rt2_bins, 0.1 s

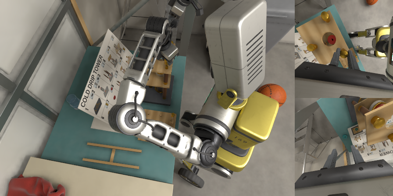R 427 -239 370, 40 7 -91, -18 98 0, 44. L 322 -32 368, -8 -25 -96, -95 30 0, 24. Base. Camera 112 405 971, 28 -36 -89, -85 -53 -5

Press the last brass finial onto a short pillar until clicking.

0 128 128 128 128 128 128 153 128 128 127 128 128 128 223 128 128 128
